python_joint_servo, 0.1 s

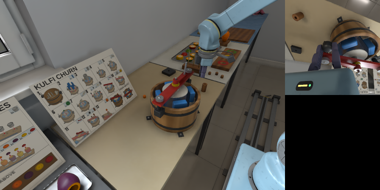R joints 60 20 35 115 -31 57 -62, 419 -224 198, 0 0 -100, -50 87 -1, 25. Torso joints 472. Base. Camera 243 393 564, 52 -59 -62, -78 -62 -6
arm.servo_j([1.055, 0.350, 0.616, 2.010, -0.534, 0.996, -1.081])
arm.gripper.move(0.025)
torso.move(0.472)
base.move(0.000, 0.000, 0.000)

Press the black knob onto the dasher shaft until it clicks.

arm.servo_j([0.986, 0.290, 0.649, 1.996, -0.508, 1.078, -1.041])
arm.gripper.move(0.001)
